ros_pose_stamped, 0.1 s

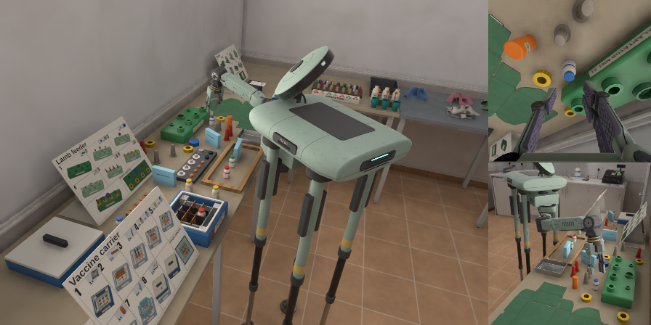R 945 -83 124, 34 -4 -94, 11 99 0, 46. Base. Camera -730 871 949, 68 -50 -53, -55 -83 7
pose: {position: {x: 0.9450, y: -0.0829, z: 0.1243}, orientation: {x: 0.054, y: 0.983, z: -0.010, w: 0.174}}
gripper: {position: 0.0460}
base: {forward: 0.0000, left: 0.0000, turn_left: 0.000}

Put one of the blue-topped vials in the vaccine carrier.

pose: {position: {x: 0.9408, y: -0.0830, z: 0.0863}, orientation: {x: 0.055, y: 0.983, z: -0.009, w: 0.173}}
base: {forward: 0.0000, left: -0.0001, turn_left: 0.000}
